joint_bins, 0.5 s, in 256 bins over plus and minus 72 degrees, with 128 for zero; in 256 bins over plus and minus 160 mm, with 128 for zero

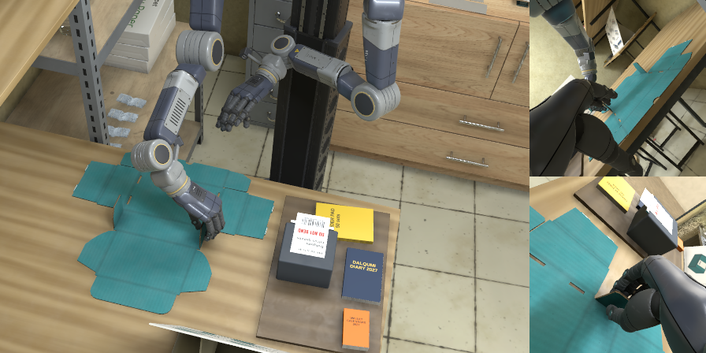R joints -18 50 16 25 25 -78 -106, 544 19 888, 6 1 -100, -28 96 0, 10, tips 15 35 124, 21 59 125, 4 60 125, -13 61 122, -28 63 109. L joints 30 10 -139 86 -62 -96 97, 243 -66 925, 56 0 -83, -81 22 -55, 96, tips 15 13 123, 21 -106 124, 4 -106 125, -13 -107 122, -28 -104 102. Torso joints 748. Base. Camera 1413 524 2174, -62 -26 -74, -45 89 6

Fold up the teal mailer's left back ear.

128 129 128 125 128 130 127 34 128 126 129 128 129 128 129 129 129 128 128 128 128 128 128 127 126 129 126 126 127 129 255 128 128 128 128 128 128 128 128 128 128 128 128 128 128 128 128 128 128 128
